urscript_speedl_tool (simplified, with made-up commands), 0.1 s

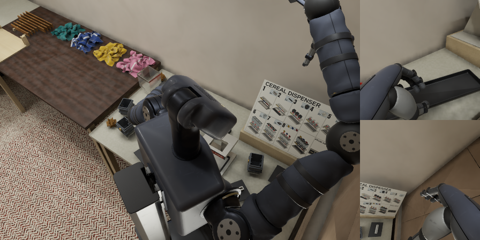R 389 550 664, 0 100 0, 88 0 47, 96, tips 15 -12 123, 21 106 124, 4 106 125, -13 107 122, -28 104 102. L 26 1227 1070, 38 87 -33, -75 8 -66, 24, tips 15 -28 124, 23 -67 125, 6 -67 125, -10 -40 66, -21 -39 60. Base. Camera 1337, -4 78 62, 100 5 0

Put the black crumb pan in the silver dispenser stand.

right: speedl(in_tool([0.000, 0.000, 0.000, 0.00, 0.00, 0.00]), a=5)
right: rq_move(0)
right: set_thumb([0.000, 0.000, 0.000])
right: set_index([0.000, 0.000, 0.000])
right: set_middle([0.000, 0.000, 0.000])
right: set_ring([0.000, 0.000, 0.000])
right: set_little([0.000, 0.000, 0.000])
left: speedl(in_tool([-0.044, -0.002, 0.123, 0.00, 0.00, 0.00]), a=5)
left: rq_move(191)
left: set_thumb([0.000, 0.000, 0.000])
left: set_index([0.000, 0.000, 0.000])
left: set_middle([0.000, 0.000, 0.000])
left: set_ring([0.000, 0.000, 0.000])
left: set_little([0.000, 0.000, 0.000])
set_base([0.000, 0.000, 0.00])
